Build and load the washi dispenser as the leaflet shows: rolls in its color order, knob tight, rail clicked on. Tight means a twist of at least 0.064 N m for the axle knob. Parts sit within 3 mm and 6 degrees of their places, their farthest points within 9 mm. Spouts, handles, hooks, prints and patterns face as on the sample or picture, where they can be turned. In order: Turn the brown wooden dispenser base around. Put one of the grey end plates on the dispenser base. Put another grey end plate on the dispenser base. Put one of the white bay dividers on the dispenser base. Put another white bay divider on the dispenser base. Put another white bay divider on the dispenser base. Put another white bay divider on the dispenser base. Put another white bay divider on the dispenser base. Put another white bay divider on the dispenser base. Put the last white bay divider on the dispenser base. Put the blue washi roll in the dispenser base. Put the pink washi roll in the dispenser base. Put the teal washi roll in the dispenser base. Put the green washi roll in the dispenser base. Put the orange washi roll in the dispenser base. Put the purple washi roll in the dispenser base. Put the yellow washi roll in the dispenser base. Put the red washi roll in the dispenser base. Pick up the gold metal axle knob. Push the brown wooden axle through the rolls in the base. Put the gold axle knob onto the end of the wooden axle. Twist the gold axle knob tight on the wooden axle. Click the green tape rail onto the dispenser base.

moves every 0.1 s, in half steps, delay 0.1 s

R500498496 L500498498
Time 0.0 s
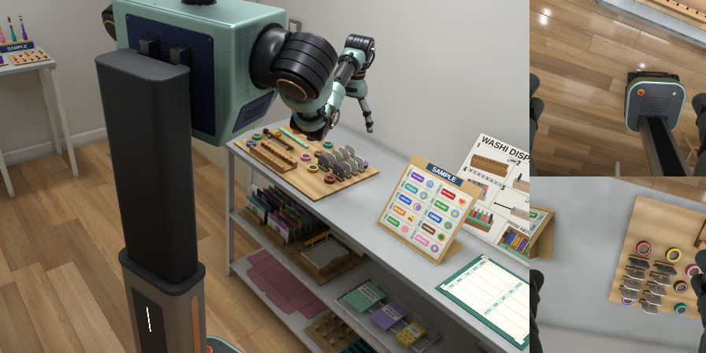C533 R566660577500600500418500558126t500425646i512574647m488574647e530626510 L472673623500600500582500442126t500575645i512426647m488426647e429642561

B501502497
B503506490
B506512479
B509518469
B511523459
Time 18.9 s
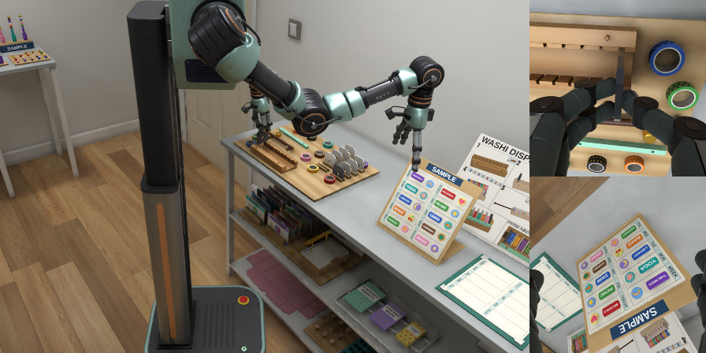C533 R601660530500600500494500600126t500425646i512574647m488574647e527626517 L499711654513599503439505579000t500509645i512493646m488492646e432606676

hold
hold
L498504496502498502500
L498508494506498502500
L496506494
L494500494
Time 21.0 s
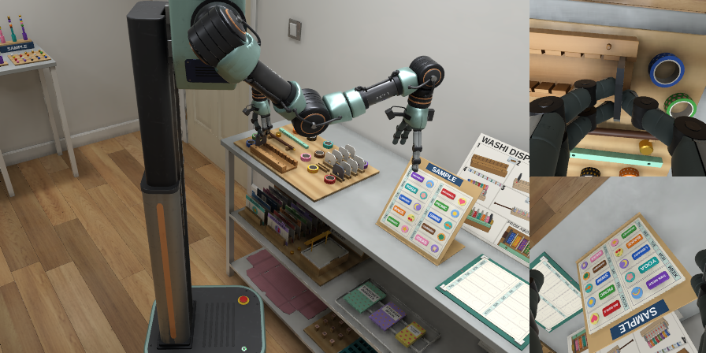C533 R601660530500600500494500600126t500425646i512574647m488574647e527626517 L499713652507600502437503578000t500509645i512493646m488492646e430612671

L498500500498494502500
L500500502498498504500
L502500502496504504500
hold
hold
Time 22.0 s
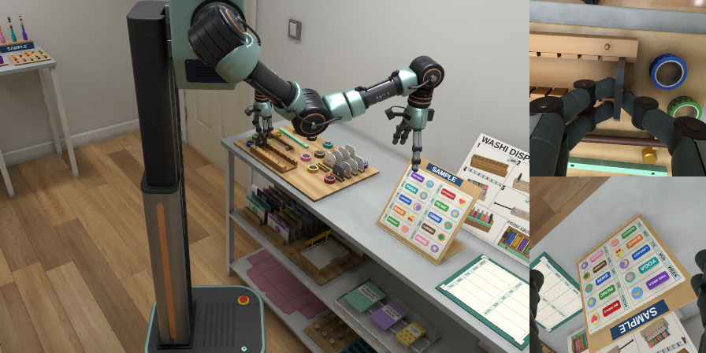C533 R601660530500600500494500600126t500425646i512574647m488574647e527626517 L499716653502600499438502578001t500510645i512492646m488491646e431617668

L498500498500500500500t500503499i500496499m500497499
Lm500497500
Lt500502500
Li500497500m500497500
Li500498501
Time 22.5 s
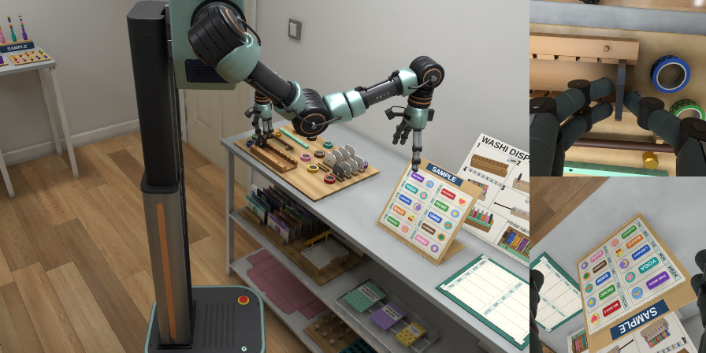C533 R601660530500600500494500600126t500425646i512574647m488574647e527626517 L499717653502600498438503578009t500514645i512488646m488488646e431618667

L498494498t500504501i500496501m500496500
L500478498
L506462496500496500500
L531460478500480500500m500498500
L558468457500462502500
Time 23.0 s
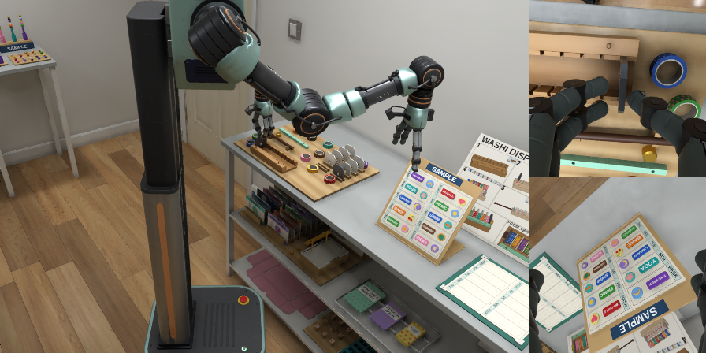C533 R601660530500600500494500600126t500425646i512574647m488574647e527626517 L500713653502600498437503578017t500518646i512484647m488484646e432614671

L581480443500448502500
L591492435500442500500
L594498431500440500500
L596500433500440502500
L595500435500440502500
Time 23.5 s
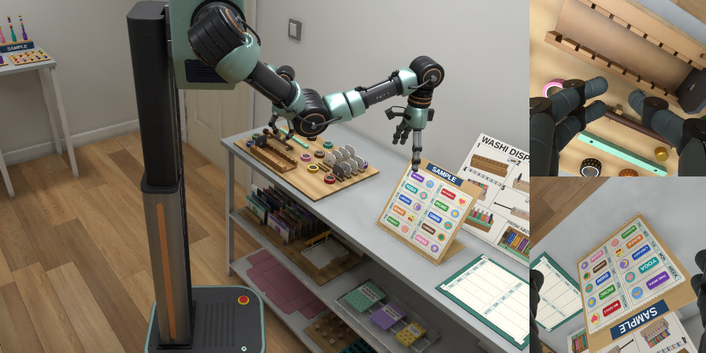C533 R601660530500600500494500600126t500425646i512574647m488574647e527626517 L521709639502600499409502541018t500518646i512483647m488483646e442640647

L593502435500440500500
L593504435502440500500
L593504435502440502500
L591504435500442500500
L595504435500440500500
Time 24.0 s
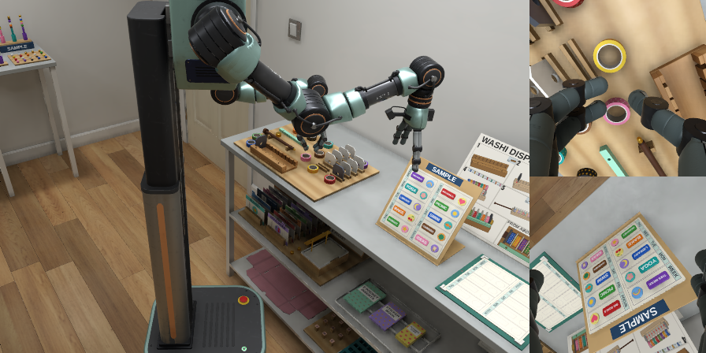C533 R601660530500600500494500600126t500425646i512574647m488574647e527626517 L548710622500600500401500485018t500518646i512483647m488483646e468653618

L587504441500442500500
L577506448500450500500
L550514463500466500500
L523520481500484498500
L506514494500492498500
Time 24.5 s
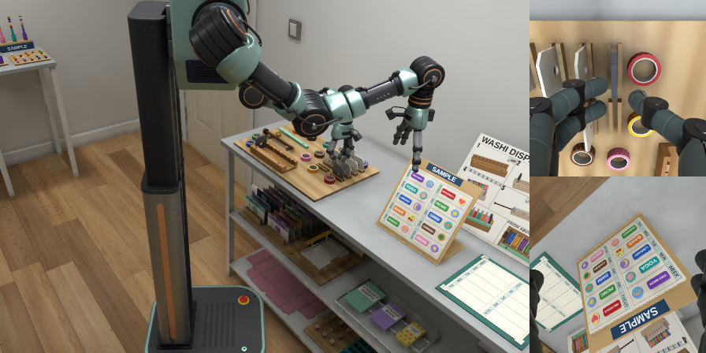C533 R602660530500600500494500600126t500425646i512574647m488574647e527626517 L570713607499600500419499441018t500518646i512483647m488483646e490649605

hold
hold
hold
L498516500t500495500i500505500m500504500
L498530502500502500500t500494500
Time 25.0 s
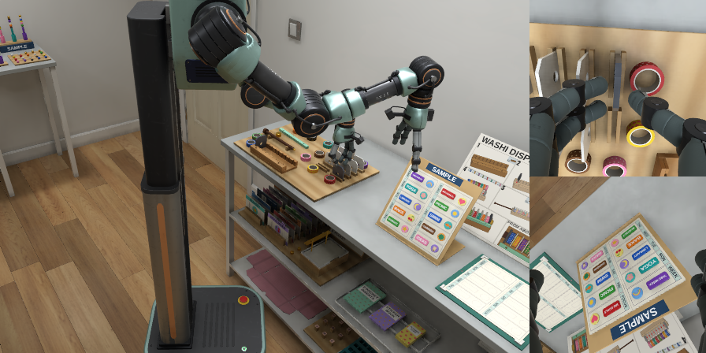C533 R601660530500600500494500600126t500425646i512574647m488574647e527626517 L571715606500600500421500439018t500518646i512483647m488483646e491649604

L498524502t500494500i500505500m500504500
Lt500494500i500506500m500505500
Lt500494500i500506500
Lt500494500i500506500m500505500
Lt500499499i500501499m500505500
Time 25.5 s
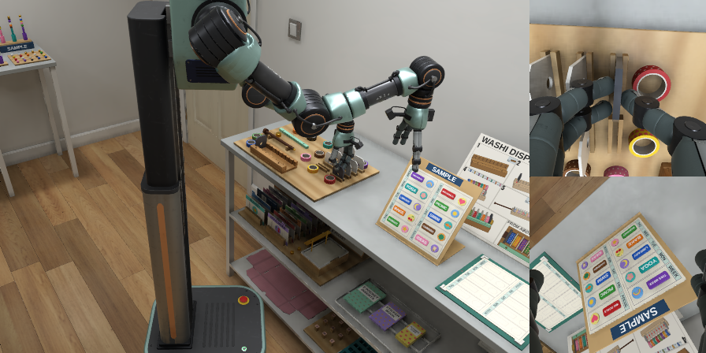C533 R601660530500600500494500600126t500425646i512574647m488574647e527626517 L571719607500600500421499439004t500510646i512490647m488489647e492649605

Lt500494497i500506498m500503499
L498500500t500484492i500513494m500510495
L498496500t500475485i500520490m500516491
L496476500500502498500t500473484i500522489m500519490
L488456503502508498500
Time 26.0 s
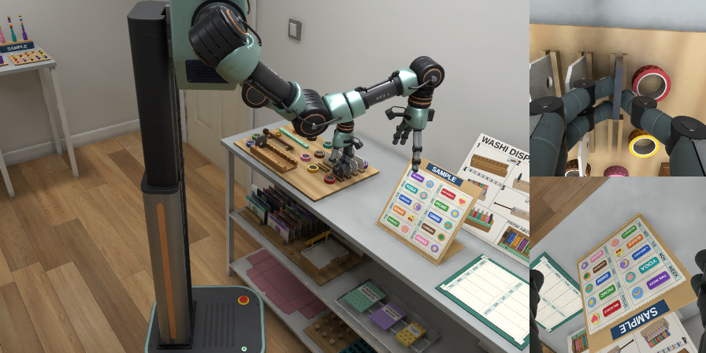C533 R601660530500600500494500600126t500425646i512574647m488574647e527626517 L571719607500600500421499439000t500508646i512491647m488491646e492649605

L464450508504532498500t500475485
L439458515504558498500
L421474520506574496500
L419490524506578496500
L417498525508580498500
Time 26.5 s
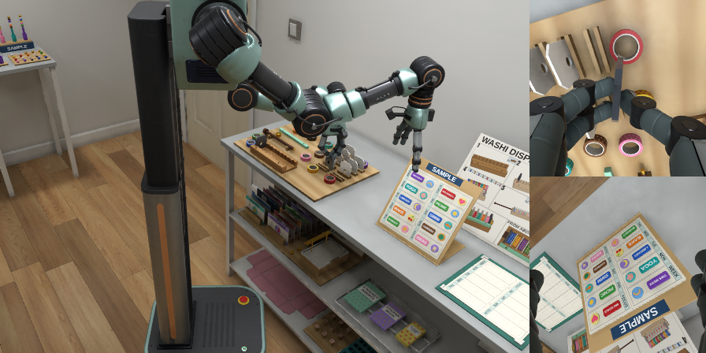C533 R601660530500600500494500600126t500425646i512574647m488574647e527626517 L559709610503600502404504473000t500508645i512491647m488491646e478652604

L417500525508582498500
L419500524506582496500
L417500525506582496500
L421500522506578496500
L425500522506572498500
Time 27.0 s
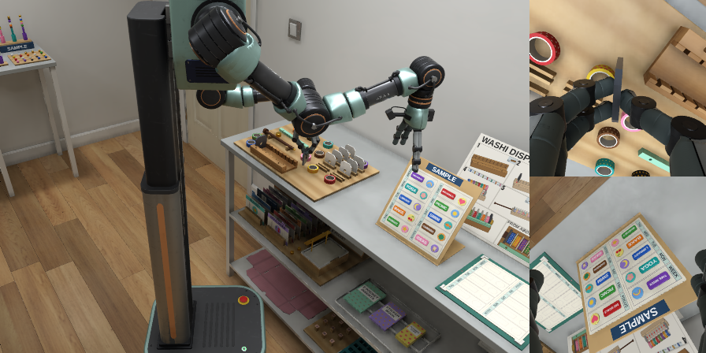C533 R601660530500600500494500600126t500425646i512574647m488574647e527626517 L538709617510599504412507547000t500508645i512491647m488491646e452652610

L443504517506554498500
L466508510504534498500
L484506503502516500500
hold
hold
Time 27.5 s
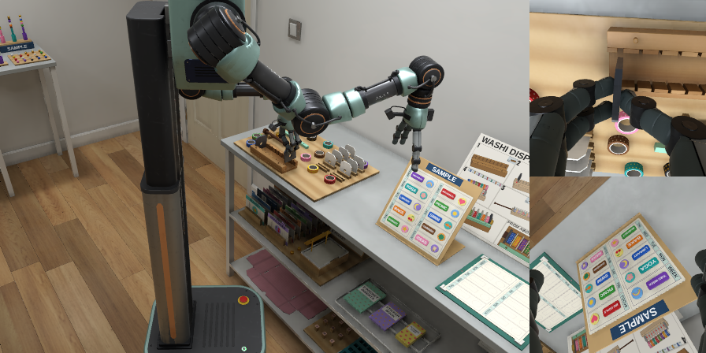C533 R601660530500600500494500600126t500425646i512574647m488574647e527626517 L525711620513599503440505580000t500508645i512491647m488491646e438648617

hold
L498504500500496500500
L496508502498494502500
L494506498
L494502496500498500500
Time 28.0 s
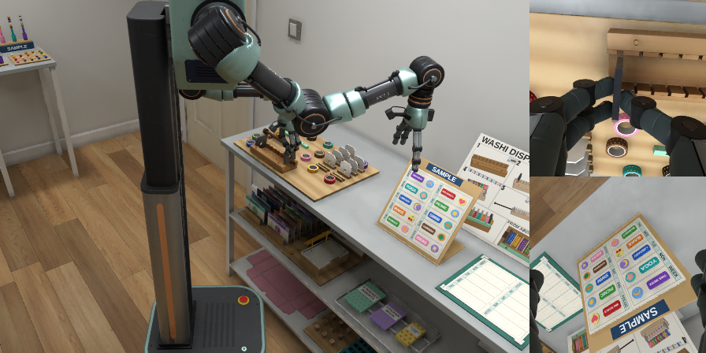C533 R601660530500600500494500600126t500425646i512574647m488574647e527626517 L525712620512599503438505578000t500508645i512491647m488491646e438648617

L496500494
L498498494
L500498494
L500498494
L500498496
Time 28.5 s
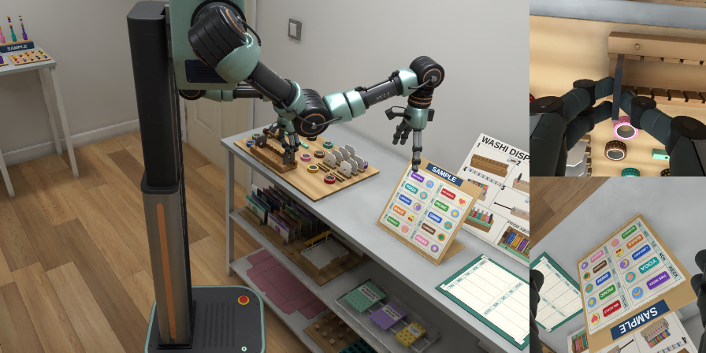C533 R601660530500600500494500600126t500425646i512574647m488574647e527626517 L524712619512599503437505578000t500508645i512491647m488491646e438648616

L500498496
L498498496498498502500
L496500498496498504500
L498500500496500504500
L500500500496502504500
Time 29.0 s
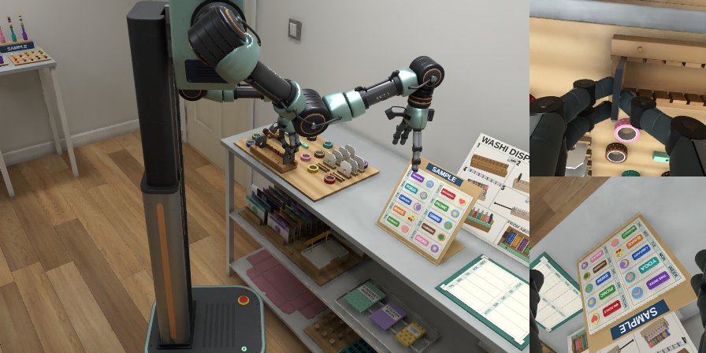C533 R601660530500600500494500600126t500425646i512574647m488574647e527626517 L524712619510599502437505577000t500508645i512491647m488491646e439649616

L500498500496498504500
L498498500498494502500
L498500500498500502500
L498500498498506502500
L498500500498502502500
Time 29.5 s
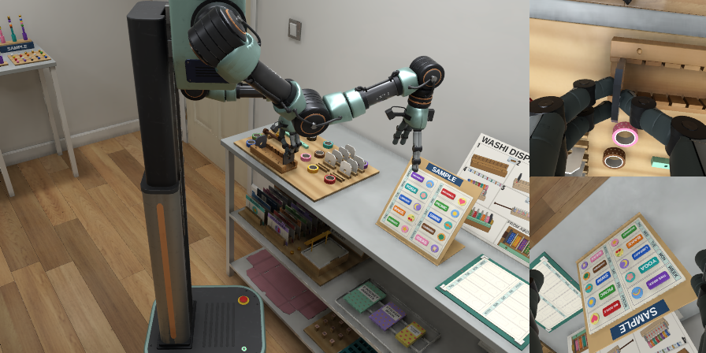C533 R601660530500600500494500600126t500425646i512574647m488574647e527626517 L525713619507600499436505576000t500508645i512491647m488491646e441649618

L498500500498494502500
L500500502498498504500t500476486i500522488
L502500502496504504500
hold
L498500500498502502500
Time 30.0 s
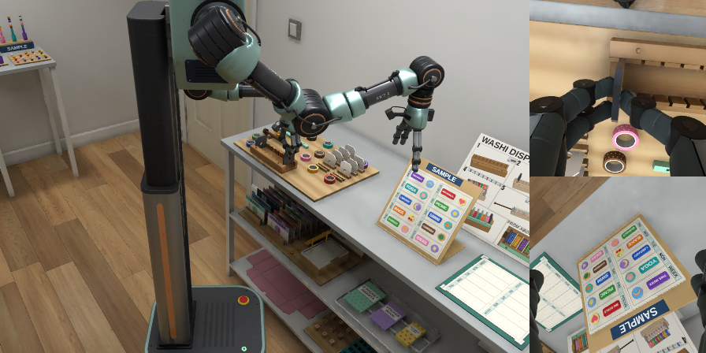C533 R601660530500600500494500600126t500425646i512574647m488574647e527626517 L525713620504600497436505577000t500508645i512491647m488491646e443649620

hold
hold
hold
hold
L500510500t500487494i500512495m500510496
L500522500t500499500i500501500m500501500
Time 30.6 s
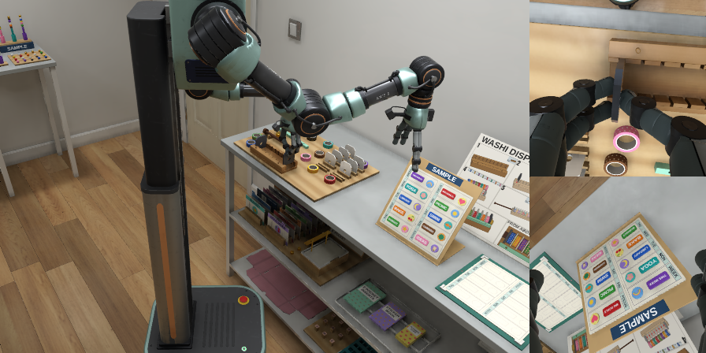C533 R601660530500600500494500600126t500425646i512574647m488574647e527626517 L525713620503600496437505578000t500508645i512491647m488491646e444650621

L500516500500500502500t500502500i500499500m500499500
L500506498t500503500i500497500m500497500
Lt500503499i500497499m500496499
Lt500505499i500495499m500495499
L498498500t500504500i500497500m500498500
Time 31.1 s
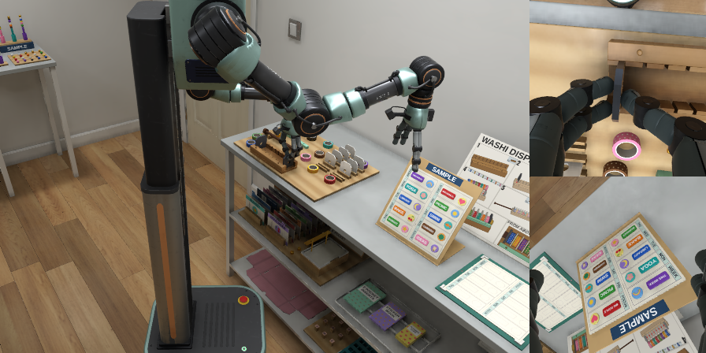C533 R601660530500600500494500600126t500425646i512574647m488574647e527626517 L525717620502600496437505578006t500511646i512488647m488488646e445650620

Li500498500
hold
hold
L502482500500494500500t500502500i500498500m500499500
L510466501500486500500
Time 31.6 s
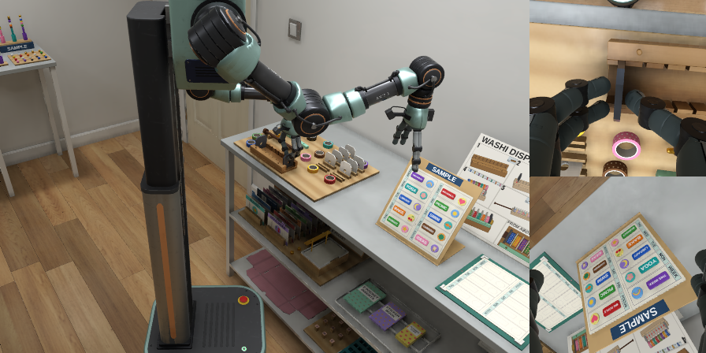C533 R601660530500600500494500600126t500425646i512574647m488574647e527626517 L525717620502600496437505578012t500515645i512486647m488486646e445650621

L532472504500466500500
L553488509500442502500
L565498510500426502500
L571498512500422502500
L571496512502422504500
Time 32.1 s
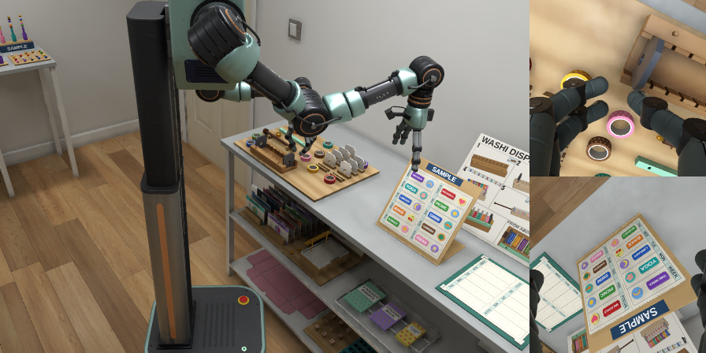C533 R601660530500600500494500600126t500425646i512574647m488574647e527626517 L536712622503600497412504547016t500517645i512484647m488485646e455652622

L569496512502422504500
L571496512502420502500
L571496512502418502500
L569496512502422502500
L563498511500430500500
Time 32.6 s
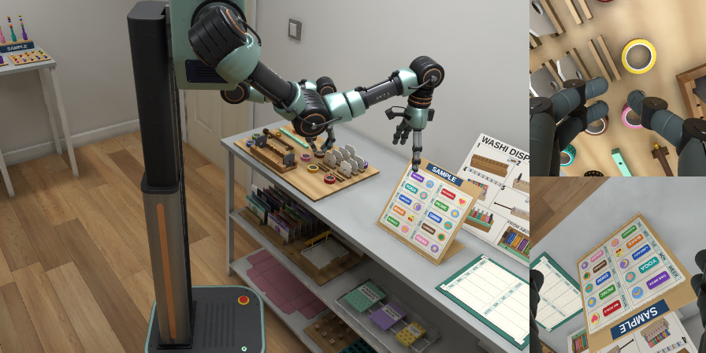C533 R601660530500600500494500600126t500425646i512574647m488574647e527626517 L555712626501600499403501475016t500517645i512484647m488485646e475652621

L544508508500450500500
L522518505500472500500
L506512500
L498502498
hold
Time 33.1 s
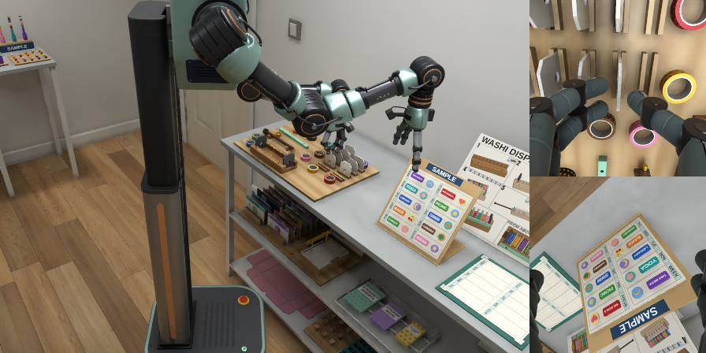C533 R601660530500600500494500600126t500425646i512574647m488574647e527626517 L566715628500600500420500439016t500517645i512484647m488485646e487650621

L498498498502500500500
hold
L498498500
hold
hold
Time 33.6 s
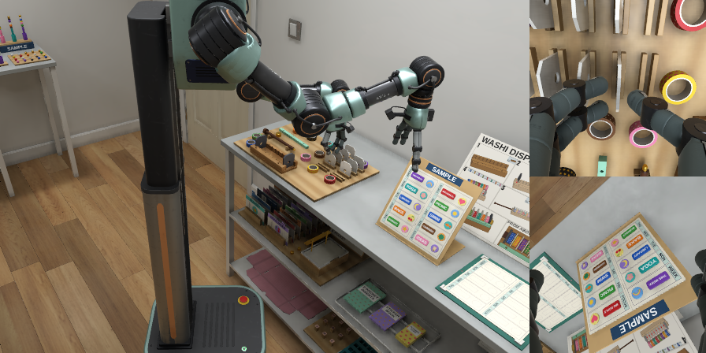C533 R601660530500600500494500600126t500425646i512574647m488574647e527626517 L566715628500600500420500439016t500517645i512484647m488485646e486650621

hold
hold
L498498500
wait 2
L496514498t500496500i500505500m500503500
L496528498t500495500i500506500m500504500
L496522498t500495500m500504500
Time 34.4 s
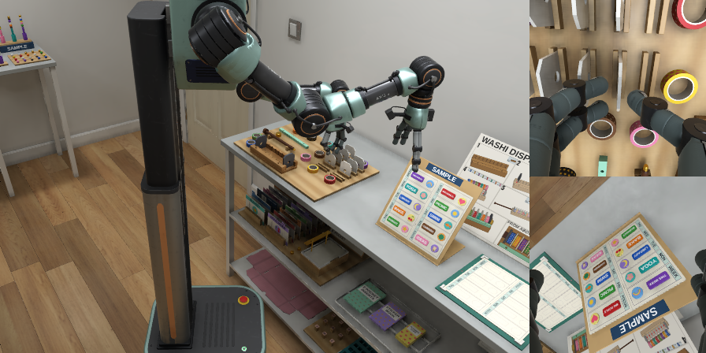C533 R601660530500600500494500600126t500425646i512574647m488574647e527626517 L566716628500600500420500440015t500516645i512484647m488485646e486650621

Lt500495500i500506500m500504500
L498500498t500495500i500506500m500504500
Lt500495500i500506500m500504500
Lt500495500m500504500
Lt500501500i500501499m500505500
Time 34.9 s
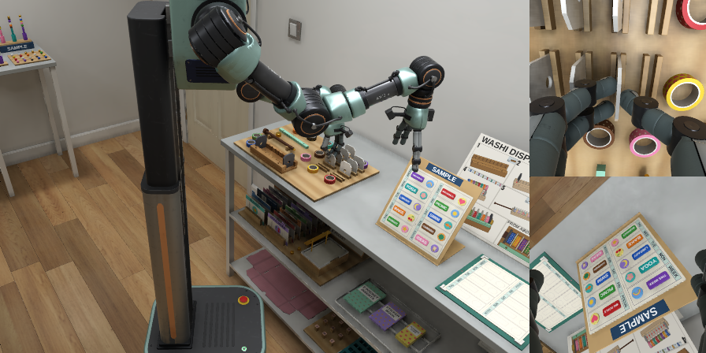C533 R601660530500600500494500600126t500425646i512574647m488574647e527626517 L565719628500600500420500440001t500509646i512492647m488491646e486650620

L498498500t500495498i500506498m500503499
L498494500498500500500t500485492i500514494m500510495
L496476500t500475486i500520490m500515491
L488456503500506498500t500473484i500522488m500518490
L457450512504530498500
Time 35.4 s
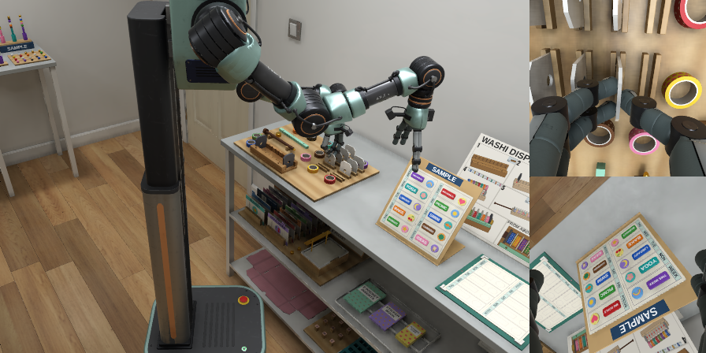C533 R601660530500600500494500600126t500425646i512574647m488574647e527626517 L565717628500600500420500439000t500508645i512494647m488493646e486650621

L419458524506554498500t500475485
L394474536506572496500
L386490540506580496500
L384498540506582498500
L386500540506580498500
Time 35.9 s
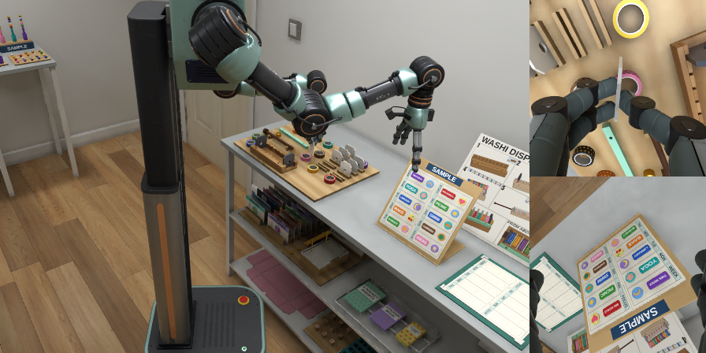C533 R601660530500600500494500600126t500425646i512574647m488574647e527626517 L544709635504600503401505487000t500507645i512494647m488493646e462650632

L386500540506580496500
L384500540508580496500
L386500538508578498500
L396500534506572498500
L423504524502554498500
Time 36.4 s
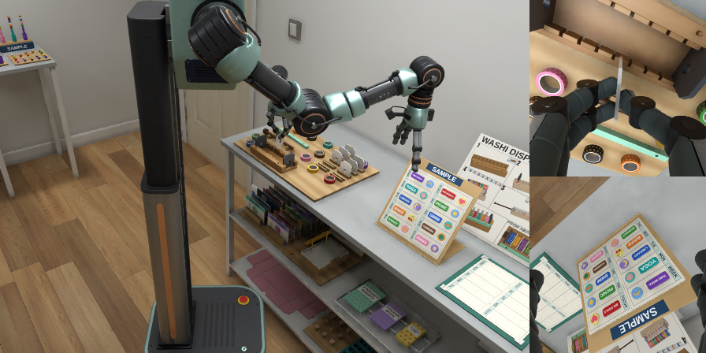C533 R601660530500600500494500600126t500425646i512574647m488574647e527626517 L514709646511599505419506558000t500507645i512494647m488493646e433628658

L455506515502532498500
L478506507502516500500
hold
L498498498
hold
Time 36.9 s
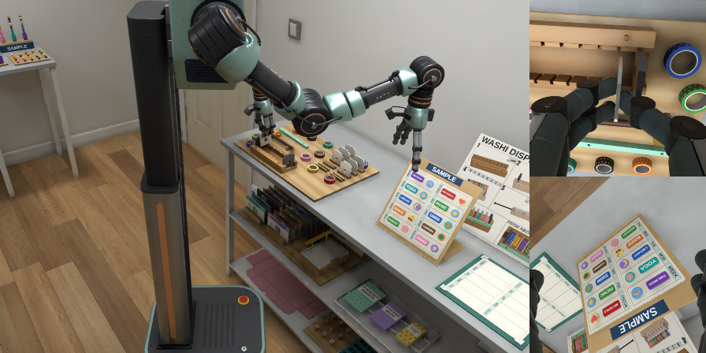C533 R601660530500600500494500600126t500425646i512574647m488574647e527626517 L502711650513599503439506579000t500507645i512494647m488493646e429613669

hold
L498504498502496502500
L496510494504492502500
L496506492
L494500492
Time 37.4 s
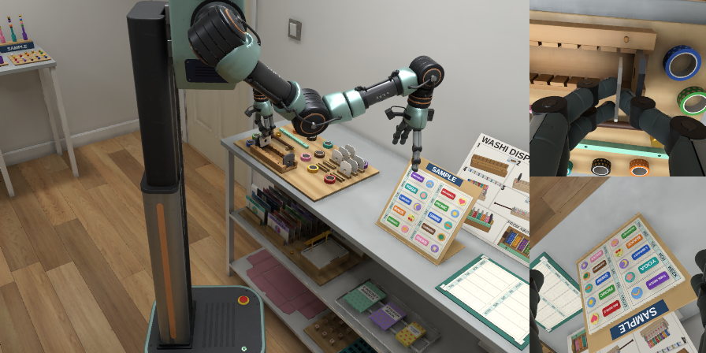C533 R601660530500600500494500600126t500425646i512574647m488574647e527626517 L502712650512599504437504577000t500507645i512494647m488493646e428616666

L496498494
L498498494
L500498494
L500498494
L500498494
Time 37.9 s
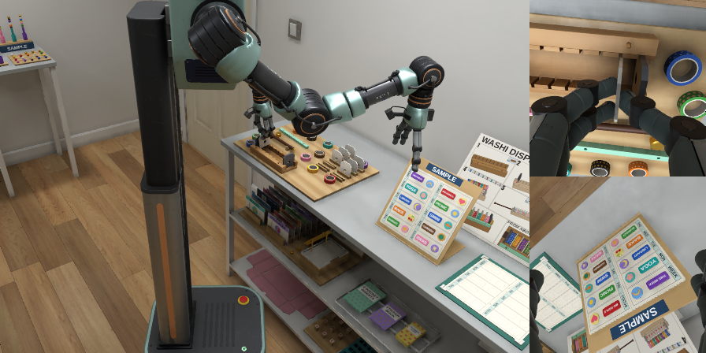C533 R601660530500600500494500600126t500425646i512574647m488574647e527626517 L502712649512599505436504577000t500507645i512494647m488493646e427618664

L500498494
L498498494498498502500
L496498496496498504500
L498500500496500504500
L500500500496502504500
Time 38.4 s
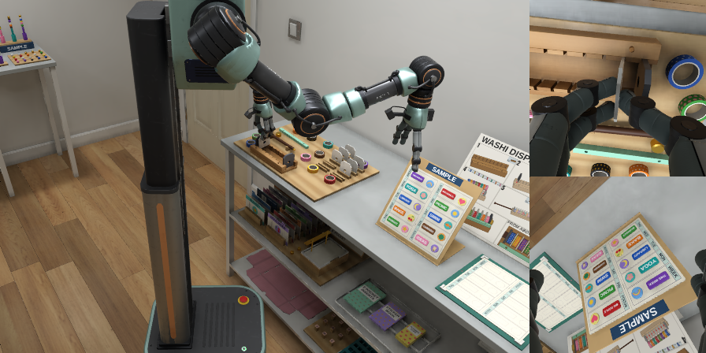C533 R601660530500600500494500600126t500425646i512574647m488574647e527626517 L502712648510599504436504576000t500507645i512494647m488493646e427619664

L500498500496498504500
L498498500498494504500
L498500500498500502500
L500500498498506502500
L500498498498500502500
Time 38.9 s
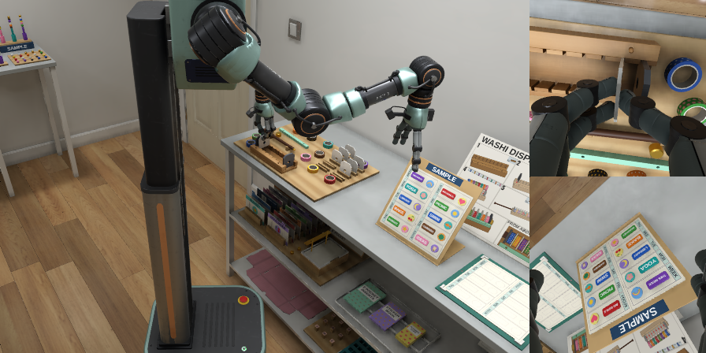C533 R601660530500600500494500600126t500425646i512574647m488574647e527626517 L502713648507600501435504576000t500507645i512494647m488493646e429619665

L498500500498494502500
L498500502498498504500
L502500500496504504500
hold
L498500500498502502500
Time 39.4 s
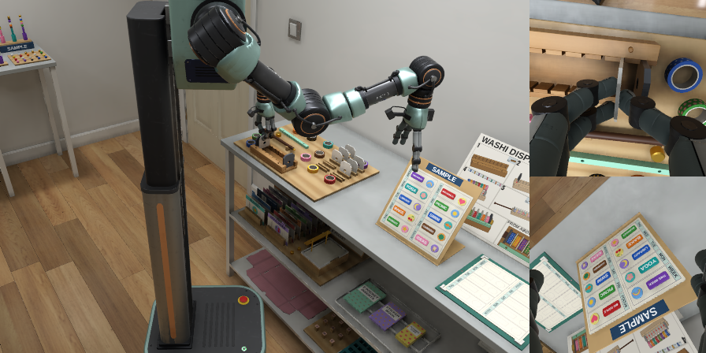C533 R601660530500600500494500600126t500425646i512574647m488574647e527626517 L502713648504600498435504576000t500507645i512494647m488493646e430620665

L498498498
hold
L498500498t500481490i500517492m500514493
L500510498502500502500t500493497i500506498m500505498
L502518498504500504500t500501500i500499500m500499500
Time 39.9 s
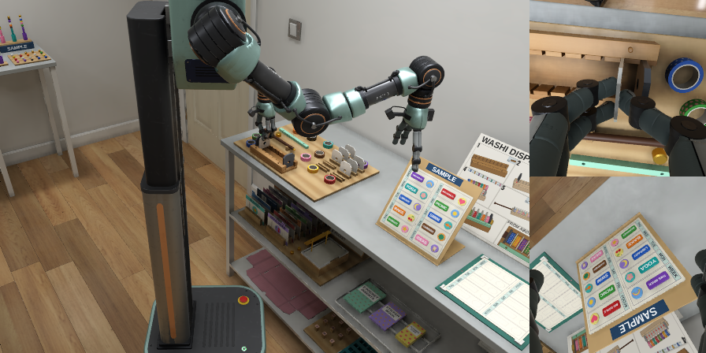C533 R601660530500600500494500600126t500425646i512574647m488574647e527626517 L502714649503600497436504577000t500507645i512494647m488493646e431620665

L500514498t500502500i500498500m500498500
L500504496t500503500i500497500m500497500
L498500498t500503500i500496500m500496500
Lt500503500m500498500
hold
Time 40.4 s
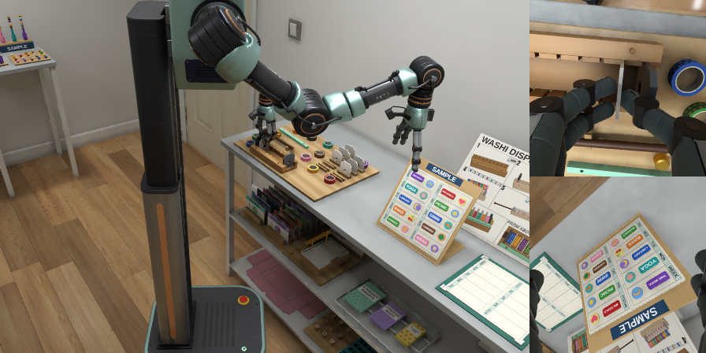C533 R601660530500600500494500600126t500425646i512574647m488574647e527626517 L503717648501600499436501577004t500510645i512490648m488489646e431625660

Lt500503500m500501500
L498496500t500506500i500496499m500498500
L498480500t500508500i500495499m500496500
L506462498500494500500t500508500i500496499
L535460488500476500500t500504501
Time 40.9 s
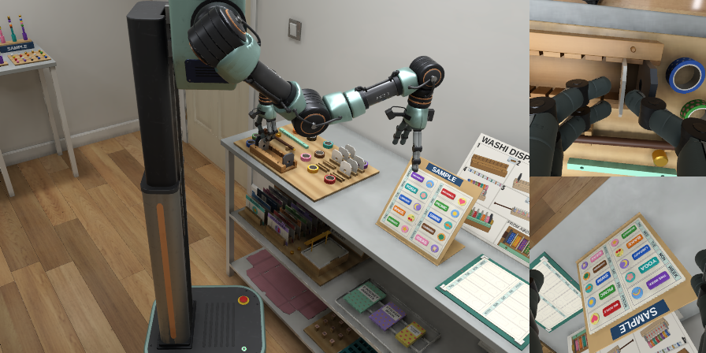C533 R601660530500600500494500600126t500425646i512574647m488574647e527626517 L503714649501600499436501576014t500517645i512485647m488486646e431624662

L569468480500456500500t500500501
L595480477500442500500
L607492474500434502500t500498500
L609498472500430502500
L611500472500430500500
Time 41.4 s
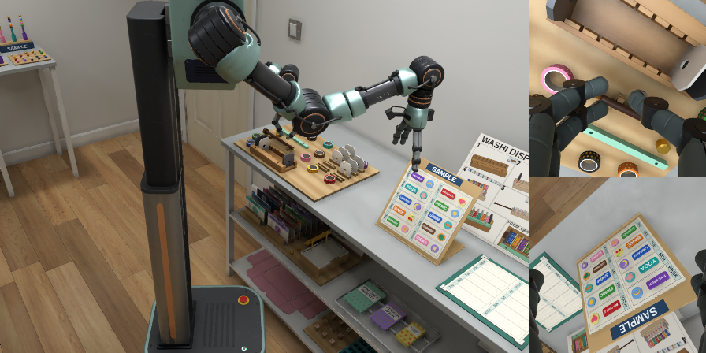C533 R601660530500600500494500600126t500425646i512574647m488574647e527626517 L525709644500600499407500537016t500518646i512484646m488484646e444638653

L609502474502432500500
L607504472502432500500
L611504472502430500500
L609504474500430500500
L603504474500434498500
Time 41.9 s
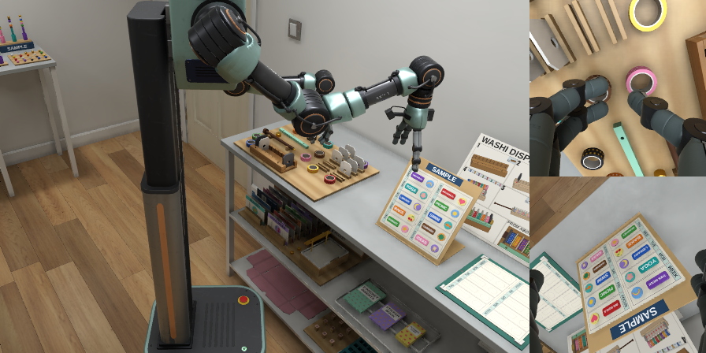C533 R601660530500600500494500600126t500425646i512574647m488574647e527626517 L556710637499600500404499473016t500517646i512484646m488484646e473650633

L589508477502442498500
L557514485502462498500
L528518492500480498500
L506514498
hold
